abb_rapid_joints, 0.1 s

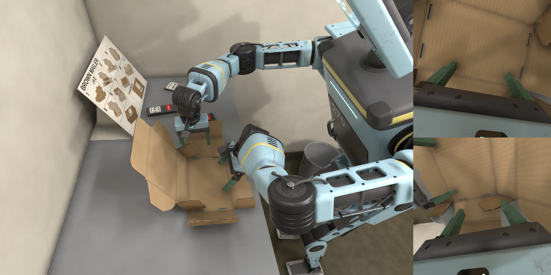R joints 107 16 -84 68 -94 94 -39, 579 -99 95, -10 -1 -99, 99 0 -10, 82. L joints 108 11 -108 103 -128 77 102, 482 -4 18, 43 0 -90, 1 -100 0, 110. Torso joints 417. Base. Camera 591 559 801, -6 -69 -72, -100 8 0
T_ROB_R: MoveAbsJ [107.4,16.2,-84.4,67.6,-94.3,94.5,-38.7], vmax, fine, tool0;
T_ROB_R: g_MoveTo 82.4;
T_ROB_L: MoveAbsJ [108.4,11.1,-107.7,103.0,-127.5,77.1,102.0], vmax, fine, tool0;
T_ROB_L: g_MoveTo 109.5;
Set_torso [417.1];
Set_base [0.0,0.0,0.0];

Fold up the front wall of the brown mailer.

T_ROB_R: MoveAbsJ [106.6,16.0,-83.9,67.0,-90.7,98.0,-38.8], vmax, fine, tool0;
T_ROB_R: g_MoveTo 82.0;
T_ROB_L: MoveAbsJ [107.7,10.8,-108.2,101.9,-127.5,76.6,101.7], vmax, fine, tool0;
T_ROB_L: g_MoveTo 110.0;
Set_torso [416.3];
Set_base [0.2,0.1,0.0];
